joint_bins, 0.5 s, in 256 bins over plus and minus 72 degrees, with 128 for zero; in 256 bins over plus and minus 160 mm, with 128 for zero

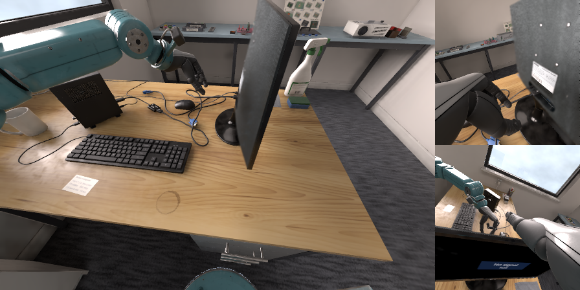R joints 132 24 -53 35 97 -109 -17, 605 -223 428, -19 17 -97, 67 74 0, 20, tips 59 99 78, 22 130 111, 4 137 116. L joints 116 24 -90 78 90 -48 55, 671 -8 212, -9 -51 -85, -97 22 -3, 15, tips 15 -26 125, 15 -68 125, 6 -43 74. Torso joints 144. Base. Camera 222 -8 441, 65 -7 -76, -10 -99 0

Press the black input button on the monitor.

128 128 128 128 128 128 128 0 101 94 128 127 83 130 130 77 94 128 128 128 128 128 128 128 40 128 128 128 128 128 128 128 128 128 128 128 128 128
